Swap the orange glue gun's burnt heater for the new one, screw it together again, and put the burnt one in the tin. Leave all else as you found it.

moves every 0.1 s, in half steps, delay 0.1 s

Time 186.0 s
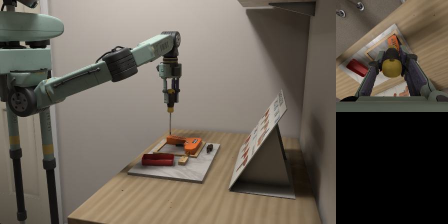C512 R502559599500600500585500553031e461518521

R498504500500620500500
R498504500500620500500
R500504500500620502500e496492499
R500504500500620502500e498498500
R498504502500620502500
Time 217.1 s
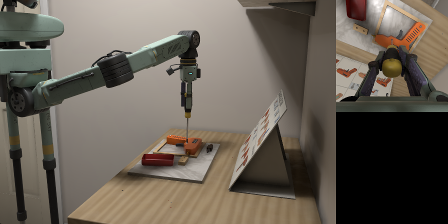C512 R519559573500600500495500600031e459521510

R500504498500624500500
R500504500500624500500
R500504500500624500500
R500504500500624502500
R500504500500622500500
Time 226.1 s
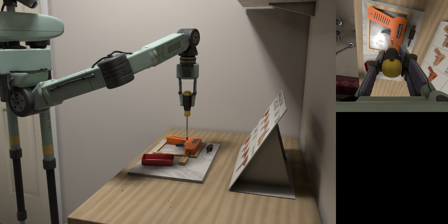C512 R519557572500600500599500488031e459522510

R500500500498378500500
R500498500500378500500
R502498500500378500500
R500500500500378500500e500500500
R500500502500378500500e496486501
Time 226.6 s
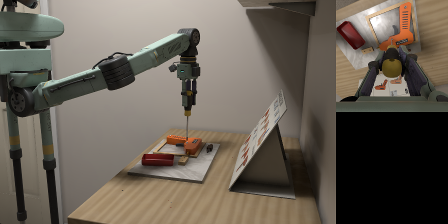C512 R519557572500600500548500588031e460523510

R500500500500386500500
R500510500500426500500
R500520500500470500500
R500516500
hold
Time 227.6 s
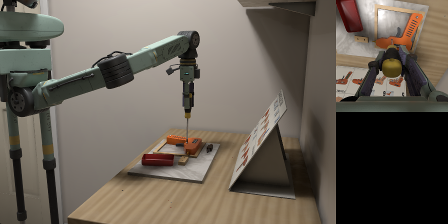C512 R519559573500600500526500597031e459522509

R500504498500626500500
R500504498500624500500
R500504500500624500500
R500504500500624500500
R500504500500624500500
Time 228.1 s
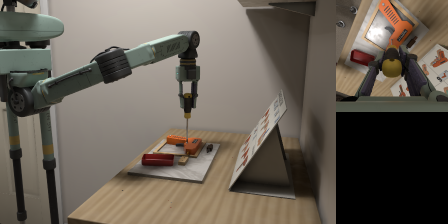C512 R519559572500600500598500521031e458518509

R500504500500624500500
R500504500500626500500e488474502
R500504500500626500500
R500504500500624500500e498494500
R500504502500622500500
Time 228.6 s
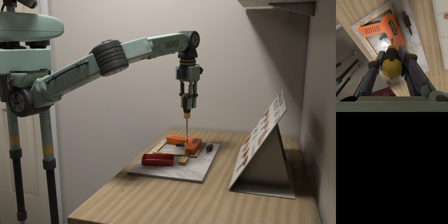C512 R519559572500600500572500431031e455512510

R500504502500626500500e502504500
R500504502500624500500e502506500
R500504500500622500500
R500504500502622500500e501506496
R500504500500624500500
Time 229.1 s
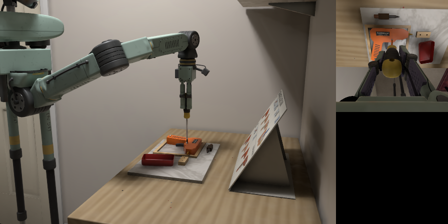C512 R519559573500600500472500404031e455512510

R502504500500622502500
R502504500500622502500e502506500
R500504500500614500500
R500494500500574500500
R500486500500524500500
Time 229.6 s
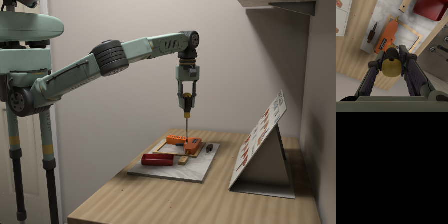C512 R519559573500600500401500485031e455512510

R500484500500458500500
R500492500500408500500
R500500500500384500500
R500500500500380500500
R498500500500380500500
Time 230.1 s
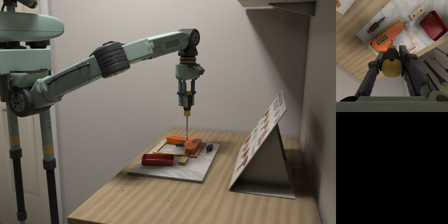C512 R519557573500600500420500441031e456513510

R500498500500380500500
R500500500500376500500
R500500500500376500500
R500500500500376498500
R500500500500378498500
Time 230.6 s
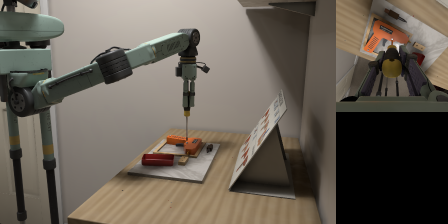C512 R519557572500600500525500403031e458518510

R500500500500378500500
R500500500498378500500
R500500500498378500500
R500498500500380500500
R500498500500376500500e500502500
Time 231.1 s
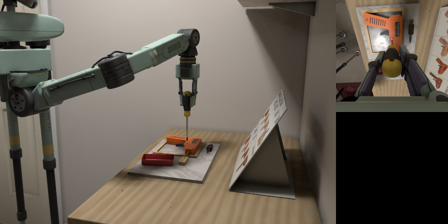C512 R519557573500600500597500477031e459522510

R502500498500378500500e496490499
R502500500500376500500
R502500500500380500500
R500500502500378500500
R500500500500378500500e498490500
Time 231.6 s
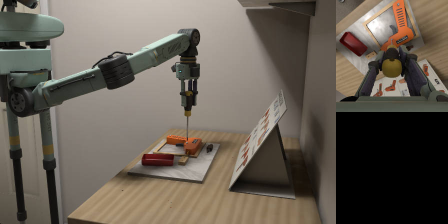C512 R519557572500600500566500575031e459522510

R500500500500378500500
R500500500500386500500
R500510500500426500500
R500518500
R498516500
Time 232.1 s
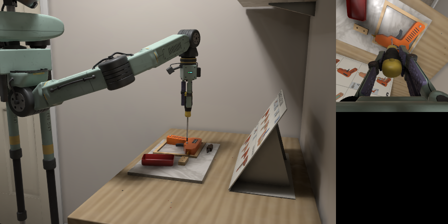C512 R519558572500600500485500599031e460523510

R498506500500498500500
R500504500
hold
R500504500500510500500
R500504500500550500500
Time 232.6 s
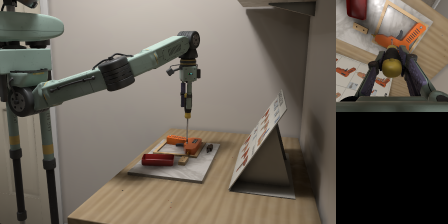C512 R519559572500600500484500599031e460524509

R500504500500594500500
R502504500500620502500
R500504500500622500500
R500504500500624500500
R500504500500624500500
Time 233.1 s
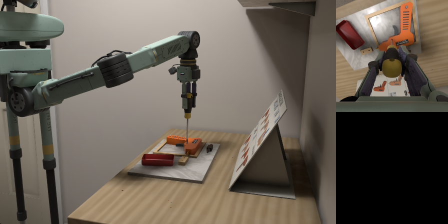C512 R519559572500600500564500576031e459521509

R500504500500624500500
R500504500500626500500
R498504500500626500500
R500504500500626500500
R500504500500624500500
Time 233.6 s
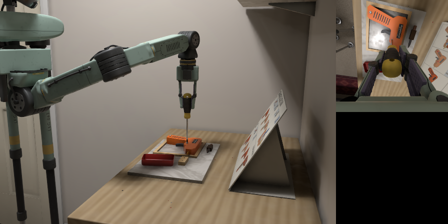C512 R519559572500600500599500490031e457517509

R500504500500624502500
R500504500500624500500
R500504502500624500500e498496500
R500504502500626500500
R500504502500626500500e500502500
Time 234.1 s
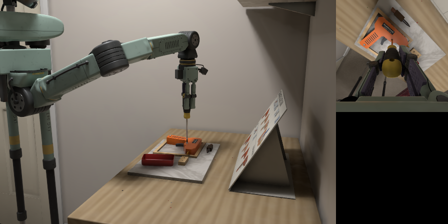C512 R519559572500600500538500407031e455512510

R500504500500624500500e500504498
R500504500500626500500
R502504500502624500500e502506498
R502504500500624500500
R502504500500622500500e500498502
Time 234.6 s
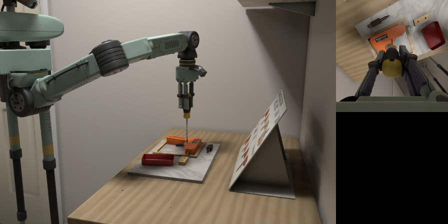C512 R519559573500600500434500425031e455512510

R502504500500616500500e504506499
R500494500500576500500
R500486500500522500500
R500484500500458500500
R500492500500408500500
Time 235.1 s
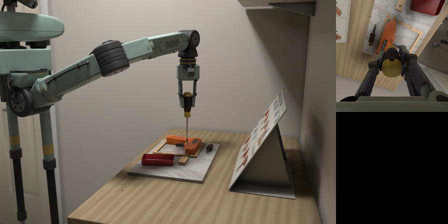C512 R519558573500600500401500486031e456512510

R500498500500382500500
R500500500500380500500
R498498500500378500500
R498500500500378500500
R500502500500378500500
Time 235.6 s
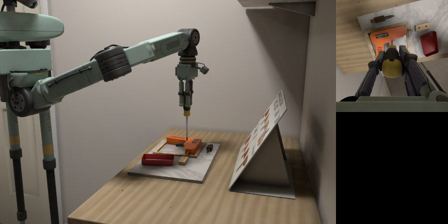C512 R519557573500600500451500413031e457516510

R500500500500376500500
R500500500500380500500
R500500500500380500500
R500500500500378500500
R500500500500378500500
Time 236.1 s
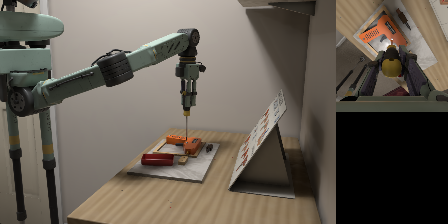C512 R519557572500600500563500423031e459521510

R500498500500378500500
R502500498500378500500e502504502
R502500498500380500500e496490499
R502500500500380500500
R500498500500378498500
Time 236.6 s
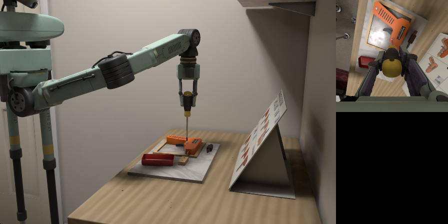C512 R519557572499600500598501519031e459522510

R500500502500376500500
R500500500500380500500e496490499
R500500500500380500500
R500498500500380500500
R500502502500386500500
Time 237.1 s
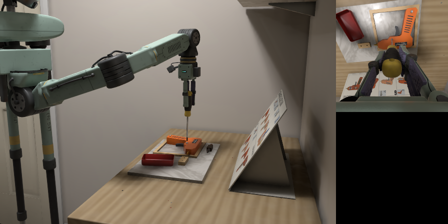C512 R519557572500600500529500596031e459521510

R500510500500424500500
R500518500
R500514500
R500506500500500500500
R500504500
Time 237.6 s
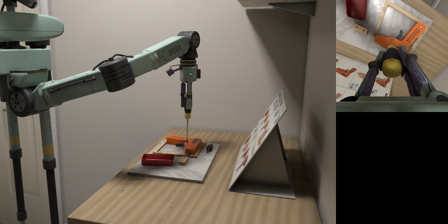C512 R519559573500600500485500599031e460524510

R500504500500500500500
hold
R500504500500508500500
R502504500500548500500
R502504500500594500500
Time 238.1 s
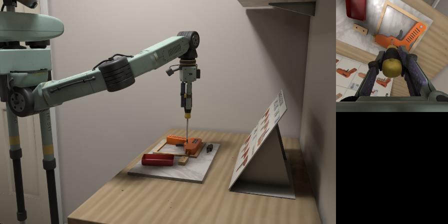C512 R519559573500600500489500599031e460524510

R500504498500620500500
R500504498500622500500
R500504498500624500500
R500504500500622500500
R500504500500622500500
